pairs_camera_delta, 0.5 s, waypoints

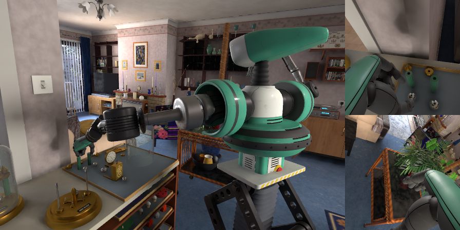R 534 -256 1213, -3 97 23, -47 -21 85, 96, tips 15 -12 123, 21 106 124, 4 106 125, -13 107 122, -28 104 102. L -434 195 955, -7 80 59, 100 1 9, 18, tips 15 -24 125, 15 -70 125, 7 -43 74, -10 -40 66, -22 -39 60. Base. Camera 1332, 4 -97 -22

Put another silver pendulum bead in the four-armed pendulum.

R: position x=+0 y=+0 z=+0 thumb thumb_x=+0 thumb_y=+0 thumb_z=+0 | L: position x=+18 y=+38 z=+62 rotation rx=+6.7 ry=-8.0 rz=-0.9 grip=-1 thumb thumb_x=+0 thumb_y=+0 thumb_z=+0 index index_x=+0 index_y=+0 index_z=+0 middle middle_x=+0 middle_y=+0 middle_z=+0 ring ring_x=+0 ring_y=+0 ring_z=+0 little little_x=+0 little_y=+0 little_z=+0 | base forward=+0 left=+0 turn_left=+0.0
